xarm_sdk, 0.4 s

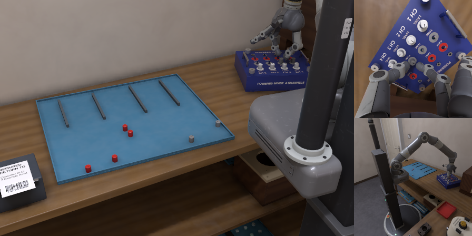R 652 -249 915, 4 3 -100, 93 37 5, 14, tips 0 -20 175, 30 120 161, 0 17 178, -30 123 159. Base. Camera -567 600 1549, 79 -28 -55, -33 -94 0
arm.set_servo_cartesian([652.5, -248.6, 914.6, 177.2, -0.4, 111.9])
arm.set_gripper_position(78)
arm.move_thumb(0.0, -19.9, 175.4)
arm.move_index(30.3, 120.4, 160.8)
arm.move_middle(0.0, 17.4, 178.1)
arm.move_ring(-30.3, 122.7, 158.8)
base.move(0.0, 0.0, 0.0)

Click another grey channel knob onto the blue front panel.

arm.set_servo_cartesian([652.4, -248.8, 914.3, 177.2, -0.4, 112.0])
arm.set_gripper_position(3)
arm.move_thumb(0.0, -13.6, 175.4)
arm.move_index(30.3, 123.9, 157.2)
arm.move_middle(0.0, 9.4, 178.1)
arm.move_ring(-30.3, 124.8, 156.9)
